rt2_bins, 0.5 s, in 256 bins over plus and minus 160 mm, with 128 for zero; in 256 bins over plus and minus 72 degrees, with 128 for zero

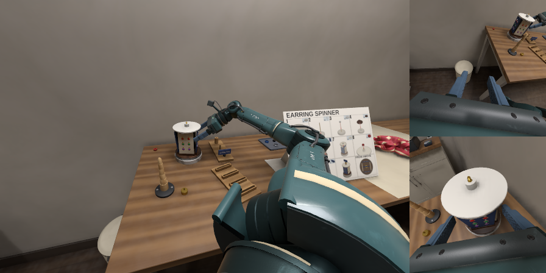R 455 -564 995, 70 43 -58, 53 -85 0, 104. L 468 144 1050, 40 -72 -56, -87 -49 1, 45. Base. Head -56 26. Camera 81 -76 1286, 50 -74 -45, -83 -56 0

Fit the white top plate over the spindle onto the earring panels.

0 131 110 126 128 128 128 13 128 128 128 128 128 128 151 128 128 128 128 128
